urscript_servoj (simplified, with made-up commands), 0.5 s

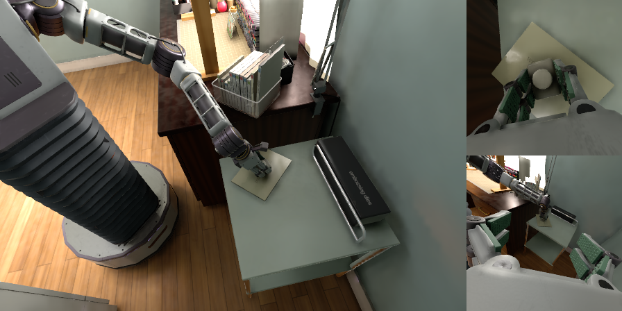R joints 29 93 -38 128 -22 36 -79, 467 -192 407, 28 91 -31, 95 -31 -4, 112. L joints 45 39 -59 72 -151 76 88, 684 393 41, 28 40 -88, 81 -58 -1, 45. Torso joints 269. Camera 915 -31 756, -39 46 -80, 83 56 -8
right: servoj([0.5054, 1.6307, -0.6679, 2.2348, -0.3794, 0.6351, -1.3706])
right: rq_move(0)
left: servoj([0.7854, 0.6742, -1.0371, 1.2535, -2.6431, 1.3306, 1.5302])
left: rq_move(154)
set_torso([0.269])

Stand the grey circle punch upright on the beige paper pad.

left: servoj([0.7839, 0.6719, -1.0423, 1.2515, -2.6538, 1.3281, 1.5372])
left: rq_move(108)
